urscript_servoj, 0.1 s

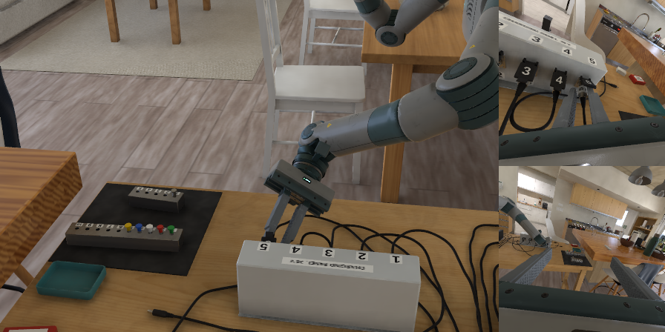R joints 31 27 -3 124 -88 69 -30, 566 -103 377, 32 95 -7, 94 -31 14, 128. L joints 58 75 -92 102 13 -90 -20, 522 742 67, 26 86 -43, 84 2 54, 23. Torso joints 741. Camera 371 1614 761, 18 -85 -50, -98 -19 -3
servoj([0.5463, 0.4789, -0.0505, 2.1596, -1.5293, 1.1960, -0.5199]) # right
rq_move(0) # right
servoj([1.0190, 1.3008, -1.6136, 1.7786, 0.2266, -1.5631, -0.3440]) # left
rq_move(208) # left
set_torso([0.741])

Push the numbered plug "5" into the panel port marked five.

servoj([1.0253, 1.2968, -1.6049, 1.8531, 0.2359, -1.6430, -0.3544]) # left
